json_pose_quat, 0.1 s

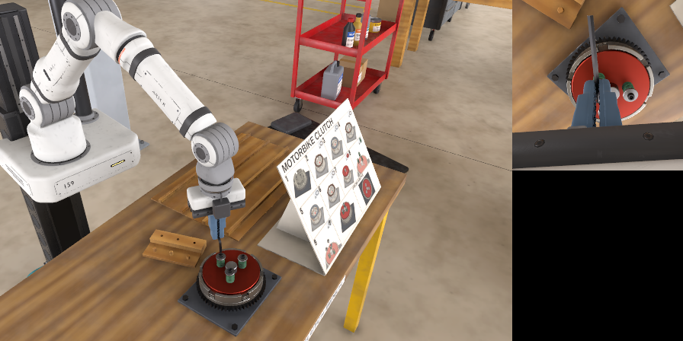R 684 60 151, -1 0 -100, 42 91 0, 4. Base. Camera 1215 -395 803, -56 60 -57, 72 69 3
{"arm": {"position": [0.684, 0.060, 0.151], "rotation": [0.005, -0.215, -0.977, 0.000], "gripper": 0.004}, "base": [0.000, 0.000, 0.000]}

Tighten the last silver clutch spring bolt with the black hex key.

{"arm": {"position": [0.685, 0.060, 0.146], "rotation": [0.006, -0.228, -0.974, 0.000], "gripper": 0.000}}
